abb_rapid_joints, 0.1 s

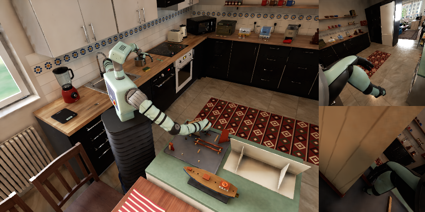R joints 29 40 -27 56 88 -51 -28, 526 -351 20, 0 0 -100, 84 54 0, 19, tips 13 23 105, 20 55 106, 5 55 106. L joints -2 87 22 103 134 -77 45, 403 402 436, 0 -57 -82, -100 0 0, 62, tips 13 -2 105, 20 -77 106, 5 -77 106. Torso joints 411. Base. Camera -304 -1223 1164, 35 73 -58, 88 -48 -7
T_ROB_R: MoveAbsJ [28.5,40.3,-27.4,56.5,88.3,-51.1,-28.4], vmax, fine, tool0;
T_ROB_R: g_MoveTo 19.3;
T_ROB_R: Set_thumb [12.7,23.0,104.9];
T_ROB_R: Set_index [19.7,54.8,105.9];
T_ROB_R: Set_middle [5.3,54.9,105.6];
T_ROB_L: MoveAbsJ [-1.6,86.7,21.9,103.3,133.5,-77.0,44.9], vmax, fine, tool0;
T_ROB_L: g_MoveTo 62.2;
T_ROB_L: Set_thumb [12.9,-2.0,104.6];
T_ROB_L: Set_index [19.6,-76.9,105.7];
T_ROB_L: Set_middle [5.1,-76.8,105.5];
Set_torso [411.0];
Set_base [0.0,0.0,0.0];

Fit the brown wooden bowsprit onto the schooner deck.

T_ROB_R: MoveAbsJ [28.9,40.0,-27.4,55.6,89.1,-51.6,-29.7], vmax, fine, tool0;
T_ROB_R: g_MoveTo 14.6;
T_ROB_R: Set_thumb [12.7,26.7,103.4];
T_ROB_R: Set_index [19.7,50.8,104.4];
T_ROB_R: Set_middle [5.3,52.0,104.1];
T_ROB_L: g_MoveTo 62.5;
T_ROB_L: Set_thumb [13.0,-1.5,105.0];
T_ROB_L: Set_index [19.5,-77.0,105.7];
T_ROB_L: Set_middle [5.0,-76.9,105.5];
